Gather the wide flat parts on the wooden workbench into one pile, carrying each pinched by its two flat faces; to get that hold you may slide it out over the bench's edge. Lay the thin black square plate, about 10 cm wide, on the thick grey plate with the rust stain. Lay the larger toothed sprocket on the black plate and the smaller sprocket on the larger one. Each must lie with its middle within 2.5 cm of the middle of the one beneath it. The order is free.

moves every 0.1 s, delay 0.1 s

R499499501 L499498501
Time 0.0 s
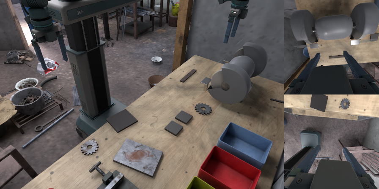C539 R413601423500600501436501423080e412538448 L605601479500600499436500423080e585538496

R491499502500502500500 L502498494498501497500
R477499503500506500500 L506498484496503493494
R463499506500509500500 L504496473495506489500
R454499508500512500500 L498494465495508486489
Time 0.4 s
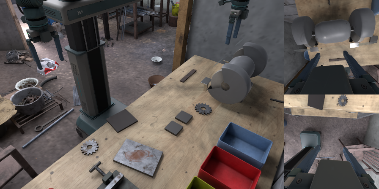C539 R407601424500600501432501427080e408538448 L606601474506600496433501425076e584538495

R450499511500513500500 L491493460495510486500
R450499513500513500500 L486492460496512487495
R451499516500514501500 L481491460497513487500
R451499519500514501500 L475490460498513487494
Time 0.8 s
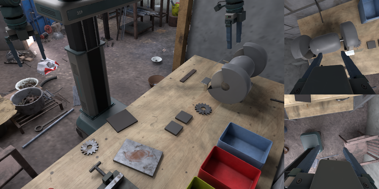C539 R386601428501600501419502441080e392538451 L602599457525596487424511436064e571538485

R452499522500514501500 L470490461499514488500
R453499524500514500500 L467490463500514489495
R459499523500512500500 L465490466501514489500
R467499521500510501500 L462490468501514490495
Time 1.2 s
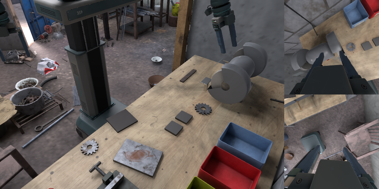C539 R366601437502600501409502459080e377538459 L589595440538590480415525453053e553538475

R479499515500507501500 L460491470501513491500
R491499507 L459491472502513491494
L458491474502514491500
L457491476503513491495
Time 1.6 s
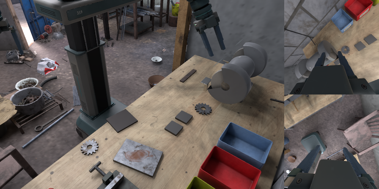C539 R359601442501600501406501467080e370538464 L571592426546585474412539472042e533538467

L455491478503513491500
L454491480503513492494
L453491482503513492500
L453491484503513492495
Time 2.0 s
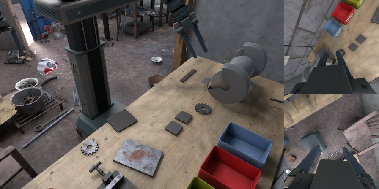C539 R359601442501600501406501467080e370538464 L552588417551580468415551491031e513538462

L453491485503512492500
L452491487503512491494
L451490488503513491500
L451490490503513491495
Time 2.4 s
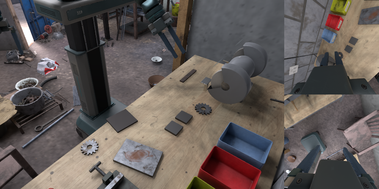C539 R359601442501600501406501467080e370538463 L530585410555575462422562509020e493538459

L451490492503512491500
L451490493503512491495
L450490495502512491500
L450490496502512491497
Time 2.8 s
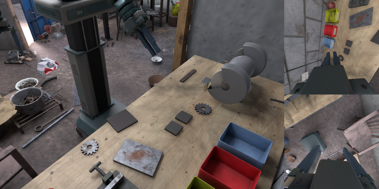C539 R359601442501600501406501467080e370538464 L509581406557569455434571525010e474538460

L450489497502512491500
L450489498502512491495
L454490500502510492500
L461491501501509493500
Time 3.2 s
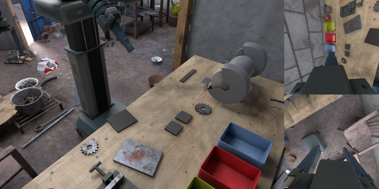C539 R359601442501600501406501467080e370538464 L487577405558562447450578538000e455538463

L474493501500506495500
L489496501500503498500
hold
hold
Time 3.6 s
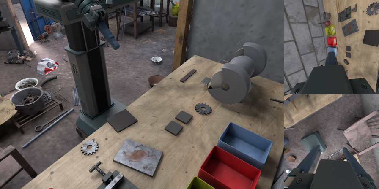C539 R359601442501600501406501467080e370538464 L478575405557559443458581542000e445538466

hold
hold
L501498502
L501498503
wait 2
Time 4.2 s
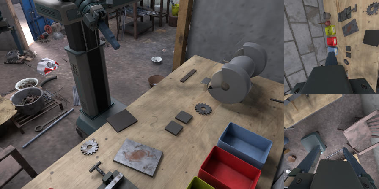C539 R359601442501600501406501467080e370538464 L478575405557559443458581542000e445538466

hold
L501500501
R500502502e500504500 L501502501e500504499
R500507502e500508500 L501506501e499508499
R501511501e500513500 L500510501e499513500
R501514501e500516499 L500514501e499516500
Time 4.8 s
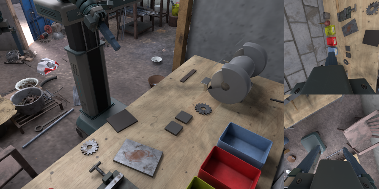C539 R359603442501600501406501467080e370540464 L478577405557559443458581542000e446540466

R500518501e500519500 L500518501e499519499
R500521501e500521500 L501521502e500521499
R500524501e500522500 L501524502e500522499
R501527501e500522500 L500527501e501522497
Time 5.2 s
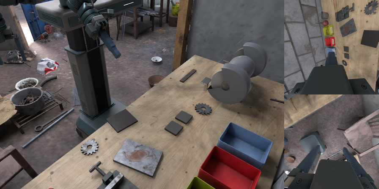C539 R359611442501600501406501467080e370548464 L478585405557559443458581542000e446548466

R501527501e500522500 L500526501e500522497
R500527501e500522500 L501524501e500522498
R500528501e500522500 L501524501e500522499
R500527501e500522500 L500524501e500522499
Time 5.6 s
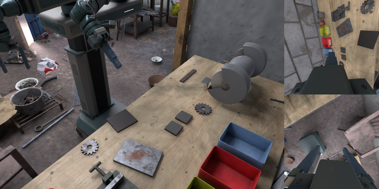C539 R359621442501600501406501467080e370558464 L478596405556561444457580543000e446558466

R501527501e500522500 L500523501e499522499
R501527501e500522500 L500523501e499522500
R500527501e500522500 L500523501e499522499
R500527501e500522500 L500523502e500522499
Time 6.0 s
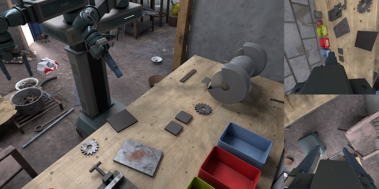C539 R359631442501600501406501467080e370568464 L478606405557561444457580543000e446568466

R500527501e500522500 L501523502e500522499
R501527501e500522500 L501524501e500522499
R501527501e500522500 L500524501e500522498
R500527501e500522500 L500524501e500522499
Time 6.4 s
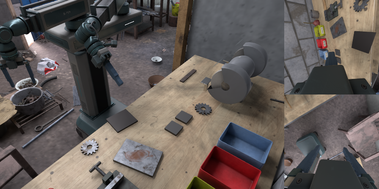C539 R359641442501600501406501467080e370578464 L478616405556561444457580543000e446578466

R500527501e500522500 L500524501e500522499
R500527501e500522500 L501524501e500522499
R501527501e500522500 L501523501e500522499
R500527501e500522500 L500523501e499522499
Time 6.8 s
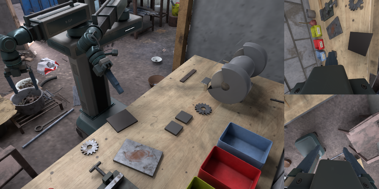C539 R359651442501600501406501467080e370588464 L478626405556561444457579543000e446588466

R500528501e500522500 L500524501e499522499
R500527501e500522500 L500523501e500522499
R501527501e500522500 L501523501e500522499
R501527501e500522500 L500523501e500522499
